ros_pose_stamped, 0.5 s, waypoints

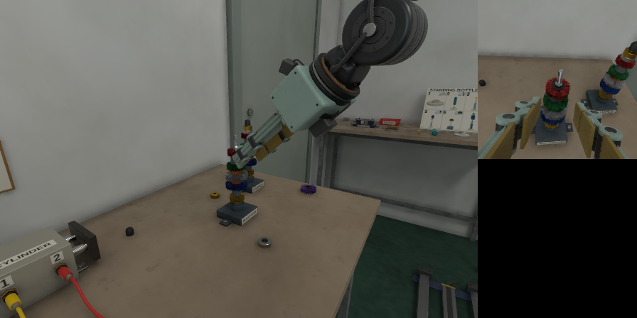R 573 -428 182, 73 -15 -66, -20 -98 1, 56. Camera 266 49 351, 56 -77 -30, -81 -58 -2
pose: {position: {x: 0.5733, y: -0.4281, z: 0.1823}, orientation: {x: 0.908, y: -0.087, z: 0.408, w: 0.046}}
gripper: {position: 0.0562}

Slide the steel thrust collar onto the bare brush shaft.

pose: {position: {x: 0.4974, y: -0.3686, z: 0.0679}, orientation: {x: 0.913, y: 0.144, z: 0.378, w: -0.059}}
gripper: {position: 0.0462}
